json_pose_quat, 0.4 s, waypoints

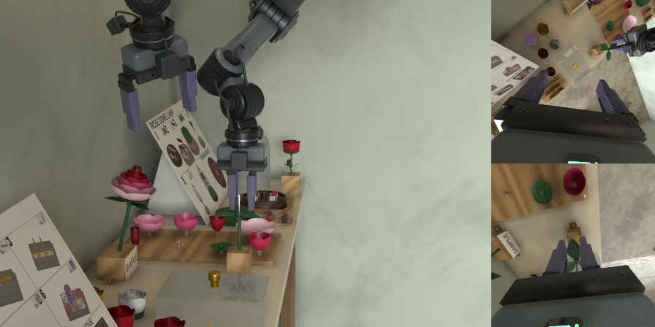R 257 -168 156, 0 0 -100, -100 3 0, 26. L 351 106 382, 0 -32 -95, -72 -66 23, 94. Base. Camera 65 1270 565, 12 -97 -22, -99 -13 0
{"right": {"position": [0.257, -0.168, 0.156], "rotation": [0.001, 0.697, -0.717, 0.002], "gripper": 0.026}, "left": {"position": [0.351, 0.106, 0.382], "rotation": [0.151, 0.908, -0.385, 0.063], "gripper": 0.094}, "base": [0.000, 0.000, 0.000]}

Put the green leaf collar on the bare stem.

{"right": {"position": [0.257, -0.168, 0.152], "rotation": [-0.001, 0.696, -0.718, 0.003], "gripper": 0.041}, "left": {"position": [0.352, 0.106, 0.382]}}
